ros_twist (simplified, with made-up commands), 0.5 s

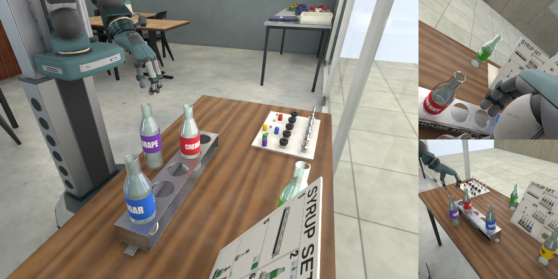R 568 -168 265, 1 0 -100, 94 -34 1, 43, tips 15 18 124, 24 75 125, 6 75 125. Base. Camera 1012 -665 506, -39 75 -54, 89 46 -1

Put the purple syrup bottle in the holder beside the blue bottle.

twist: {linear: {x: -0.020, y: -0.008, z: -0.009}, angular: {x: 0.00, y: 0.00, z: -0.01}}
gripper: {position: 0.042}
thumb: {thumb_x: 0.000, thumb_y: 0.000, thumb_z: 0.000}
index: {index_x: 0.000, index_y: 0.000, index_z: 0.000}
middle: {middle_x: 0.000, middle_y: 0.000, middle_z: 0.000}
cmd_vel: {linear: {x: 0.000, y: 0.000}, angular: {z: 0.000}}
